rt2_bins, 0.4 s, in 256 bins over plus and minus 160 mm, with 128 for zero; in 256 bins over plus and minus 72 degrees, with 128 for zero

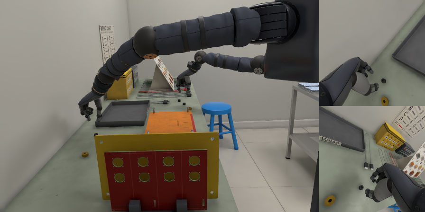R 716 -147 87, 0 0 -100, 97 24 0, 18, tips 15 24 124, 15 71 126, 6 44 74, -10 40 66, -21 39 59. L 701 457 86, -1 0 -100, -90 -44 1, 19, tips 15 -23 125, 15 -70 126, 6 -44 75, -10 -40 66, -22 -39 59. Base. Camera -280 954 448, 71 -64 -29, -68 -73 -5

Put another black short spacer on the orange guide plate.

0 128 128 107 128 128 128 205 128 128 128 128 128 128 128 128 128 128 128 128 128 128 128 128 128 107 128 128 128 206 128 128 128 128 128 128 128 128 128 128 128 128 128 128 128 128 128 128
